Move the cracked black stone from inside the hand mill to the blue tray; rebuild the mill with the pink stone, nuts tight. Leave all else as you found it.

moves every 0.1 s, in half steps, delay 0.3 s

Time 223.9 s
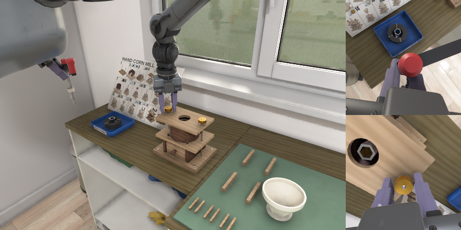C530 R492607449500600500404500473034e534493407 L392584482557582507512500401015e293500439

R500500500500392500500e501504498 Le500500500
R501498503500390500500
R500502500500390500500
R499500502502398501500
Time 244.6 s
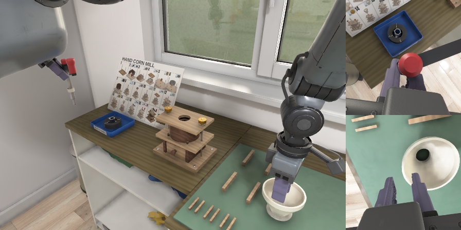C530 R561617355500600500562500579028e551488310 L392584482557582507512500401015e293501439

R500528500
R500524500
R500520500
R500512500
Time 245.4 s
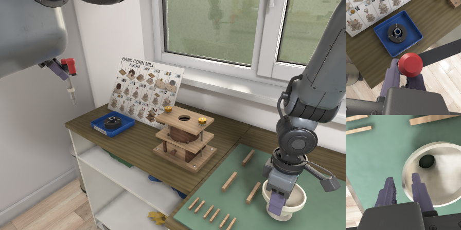C530 R561628355500600500562500579028e554493317 L392584482557582507512500401015e293501439

hold
hold
hold
hold
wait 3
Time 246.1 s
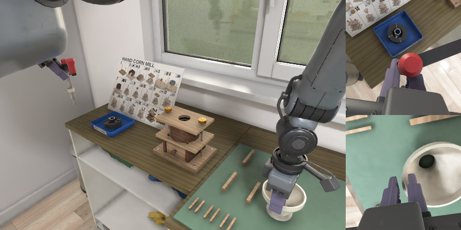C530 R561628355500600500562500579010e554493317 L392584482557582507512500401015e293501439

R501494503
R501482503
R498462503
R493442508
R481432522e486482464
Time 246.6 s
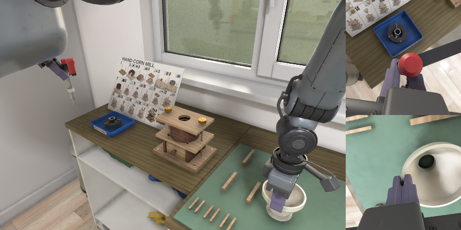C530 R561627355500600500562500579005e554493317 L392584482557582507512500401015e293501439

R462432543
R447436562
R440442570
R438444573
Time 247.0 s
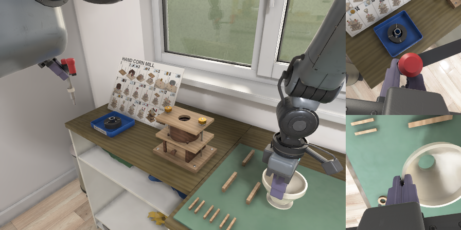C530 R559616357501600500562500579005e551488310 L392583482557582507512500401015e293500439

R438446573
R439446571
R439446571
R438448573
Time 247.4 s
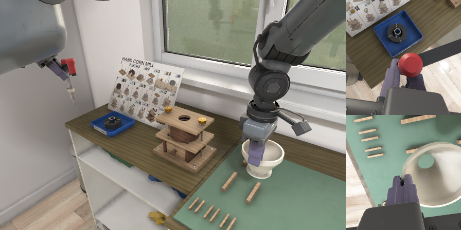C530 R547602372501600500562499579005e552489312 L392584482557582507512500401015e293500439

R437450575
R435456576
R434466578
R430480580e505520618
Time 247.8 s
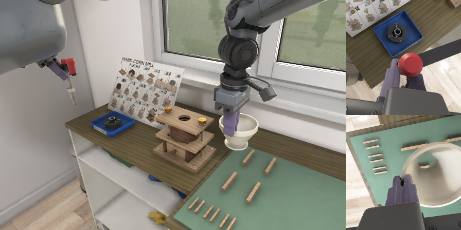C530 R533590388501600500562499579005e557493324 L392584482557582507512500401015e293500439

R428492584e497504629
R430498584e488488628
R431500583e476470629
R438506571e470466611 Le500500500
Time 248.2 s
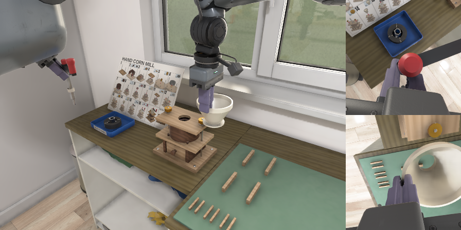C530 R519583405500600500562500579005e559498347 L392584482557582507512500401015e293500439

R453512556e471470585
R468518537e475476557
R484526521e483490534
R493524508e491504516
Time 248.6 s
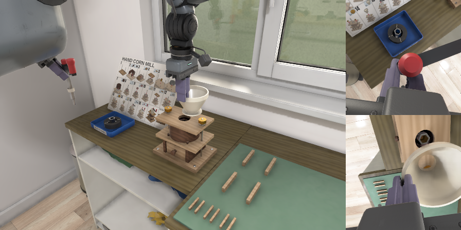C530 R504583422501600500562500579005e554493375 L392584482557582507512500401015e293500439

R497512501e497502505
hold
hold
hold
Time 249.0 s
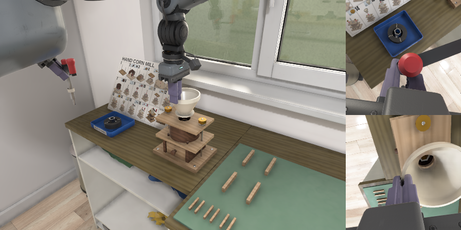C530 R499588427500600500562500579005e550491384 L392584482557582507512500401015e293501439

hold
hold
R502506501
R501514503
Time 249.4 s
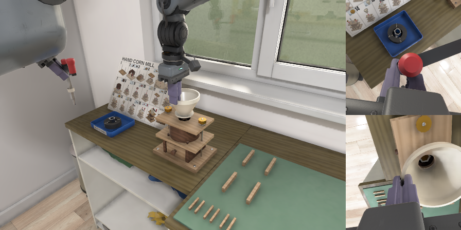C530 R499588427500600500562500579005e550490384 L392584482557582507512500401015e293500439

R499516502
R498512499
R500506500
hold
hold
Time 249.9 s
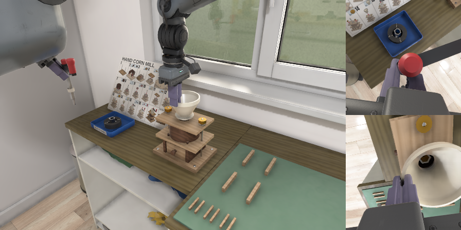C530 R499591428500600500562500579005e550492385 L392584482557582507512500401015e293500439

hold
R500504500
R500508500
R500508500
hold
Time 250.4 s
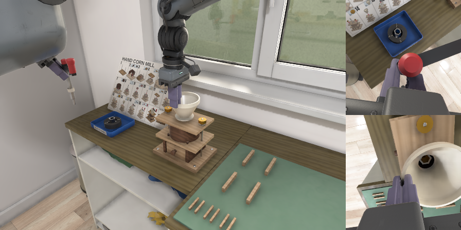C530 R499592428500600500562500579005e550492385 L392584482557582507512500401015e293500439

hold
R499500502500500500521 L512494495
R499496502 L525488491500498500500
R500484500 L545480486500496500500
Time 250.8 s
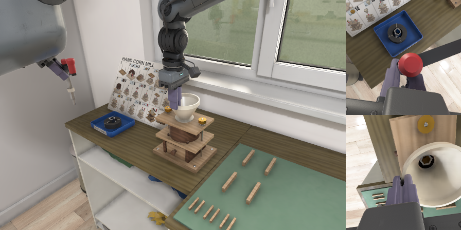C530 R499593428500600500562500579005e550493385 L392584482557582507512500401015e293500439

R503468499 L562474480
R507452495 L577470472499496497500
R512444486500500500540e513462473 L588466469499494497500
R521456475503506504540e522472448 L595464466500494500500
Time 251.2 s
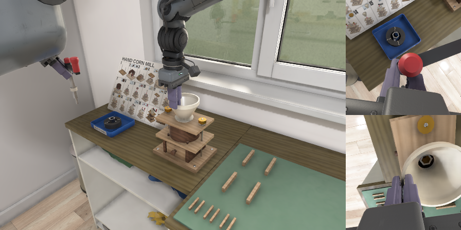C530 R499592428500600500562500579014e550492385 L397581480556582508514500401015e295501441

R531474465505512507540e531490421 L596462467500494500500
R544488449508516511540 L596462467499494497500
R555494439509516512500 L596462467499494497500
R562496429512518511500 L597464465500494500500e594490548
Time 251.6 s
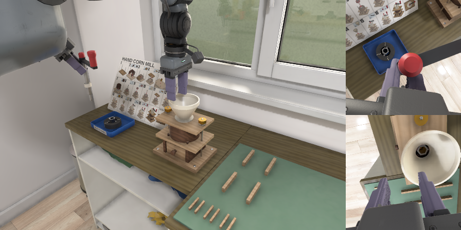C530 R502581425499600502563499578054e553487378 L416575473556582510518500402015e306502451

R566494427514520512500 L596462467500494500500e606478543
R566494427514520512500 L596462467500494500500
R564494426513520510500 L595464466501494498500
R566492427513520510500 L597466465501494498500
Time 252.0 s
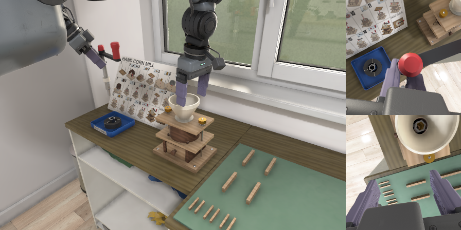C530 R513579412491599509572500569088e559490348 L437567466556582513522500403015e325501462

R566494427515520511500 L597470465498492499500
R566494431513518510500e423528379 L598472463499492497500e617478499
R558496436512516507500e428524407 L598478461501494498500e614478493
R543498455509514505500e446514437 L599484459501494498500e617484483
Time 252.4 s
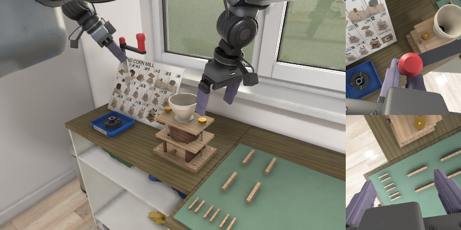C530 R527578395485597521582500557094e551497310 L459560458555582516527500404015e349497468

R528498470505510503500e467510465 L596492455500494500500
R514496487e485502485 L594494459501496498500
L589498460501496498500
L576502462499496497500
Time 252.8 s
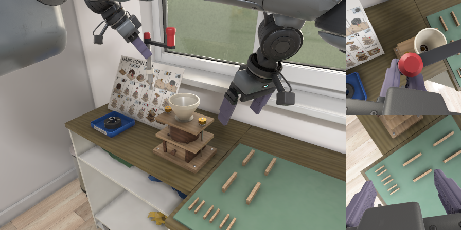C530 R540577382483593532588500547094e536502289 L481555449554582518532500405015e375493467

L561502468498496499500
L541500480
L527498488501498498500
L512498495
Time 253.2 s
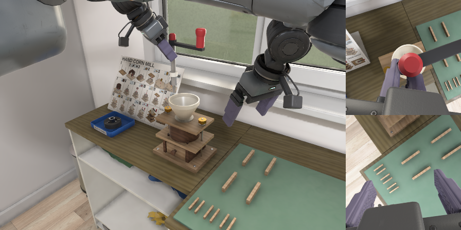C530 R541576380483593533589500545094e535502287 L500555440554582521536500407015e397492459

hold
hold
L500498500
hold
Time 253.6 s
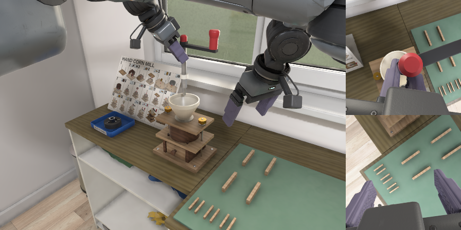C530 R541576380483593533589500545094e535502287 L507556437553582522537500407015e404493455

L500508500
L501524503
L501544503e498518499
L499560502e499524497
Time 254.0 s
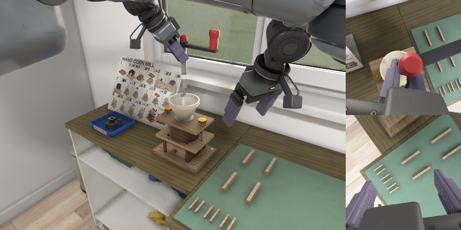C530 R541576380483593533589500545094e535502287 L507556437554582522537500407015e403493455

L498564499
R500500500 L497562501
L499552502
L499544502
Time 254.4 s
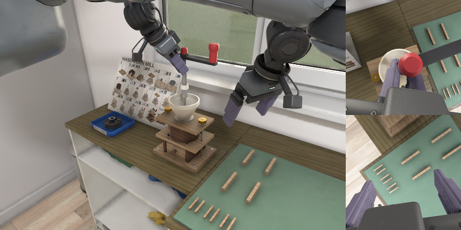C530 R541576380483593533589500545094e535503287 L507567438553582522537500407015e403497455

L500536500
L500536500
L500534500e504512493
L501530498
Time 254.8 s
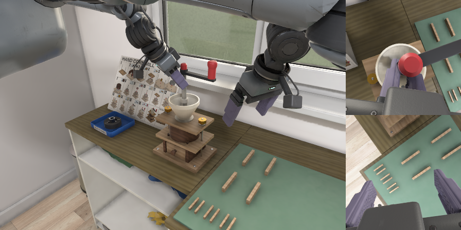C530 R541576380483593533589500545094e535503287 L506579438553582522537500407015e403504454

L501520498
hold
L500498500
hold
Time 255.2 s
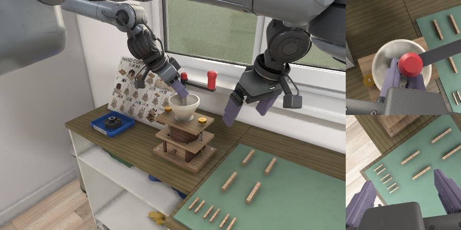C530 R541576380483593533589500545094e535502287 L507586438553582522537500407015e403508453

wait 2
L500504500
L500508500
L500510500
L500508500
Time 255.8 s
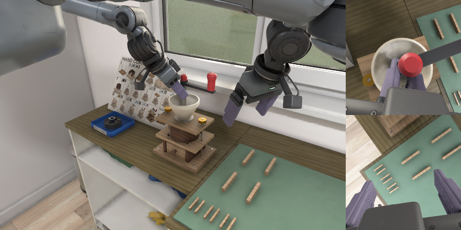C530 R541576380483593533589500545094e535502287 L507587438553582522537500407015e403509453

hold
hold
hold
L501502498
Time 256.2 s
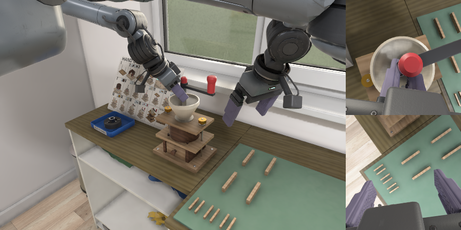C530 R541576380483593533589500545094e535502287 L507589438553582522537500407015e403510453

L501508498
L499512497
L499514497
L500518500
L500520500
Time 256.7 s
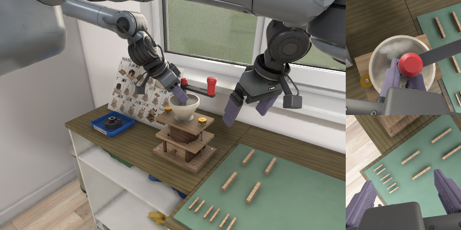C530 R541576380483593533589500545094e535502287 L507590437553582522537500407015e403511452

L500516500500500500500
L501510498
L503508499501500503500
L503506499
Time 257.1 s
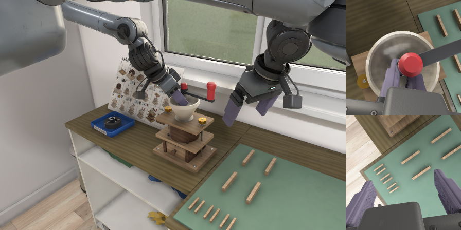C530 R541576380483593533589500545094e535502287 L507595437553582522537500407015e403513451

L501502498502500501500
hold
hold
hold
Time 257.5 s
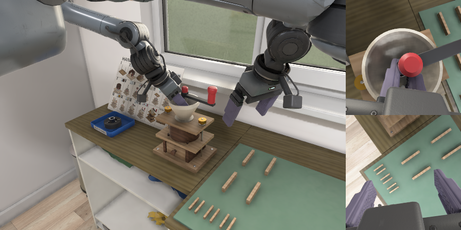C530 R541576380483593533589500545094e535502287 L507597437552582522537501407015e405514450

L502502501500500500510
L502502501500500500506
hold
L500502500
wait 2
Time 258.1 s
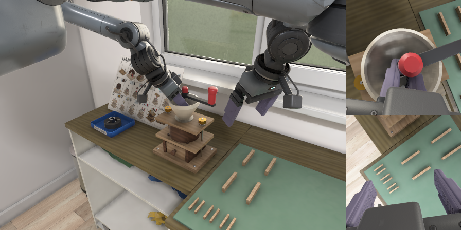C530 R541576380483593533589500545094e535502287 L507597437552582523537502407015e405514450

hold
hold
L497492498e501490503
L489480496e495484509
L482470492e488484514
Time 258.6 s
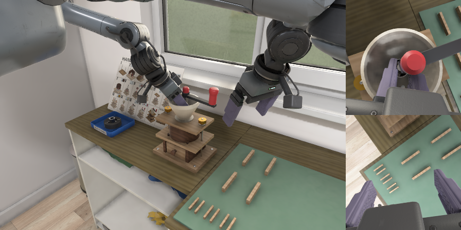C530 R541576380483593533589500545094e535502287 L507597437552582523537502407021e405514450

L478466490e485484515
L475464491e485482515
L475462491
L470460488499500502540
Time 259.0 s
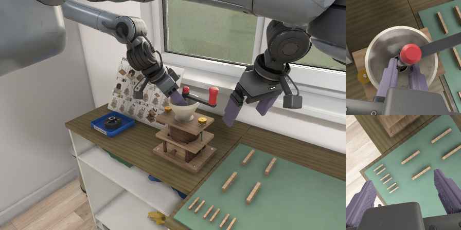C530 R541576380483593533589500545094e535502287 L504593435552582523537502407021e404512452

L461456483499500502540
L448460478497500505540
L437470474494500510540e482480513
L432478474493500517540e487480511
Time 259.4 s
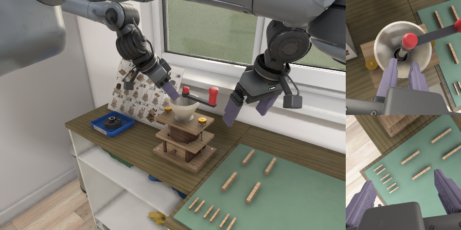C530 R541576380483593533589500545094e535502287 L498584433552583522537502407021e400508455

L432482471493500517540e491480509
L440486476492498514529e488486509
L455490482494498510500e495480504
L473494487e497478505
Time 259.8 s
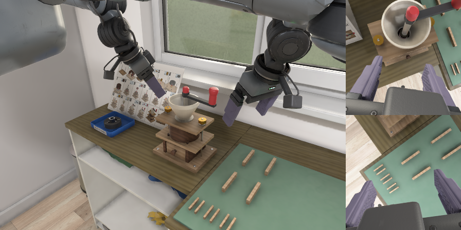C530 R541576380483593533589500545094e535502287 L484577427545587519537501407072e396504458

Le502484501
L498502499499500502500
hold
hold
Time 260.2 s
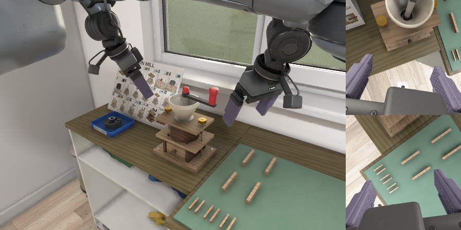C530 R541576380483593533589500545094e535502287 L476575424540590517538500407094e394500460

hold
hold
hold
hold
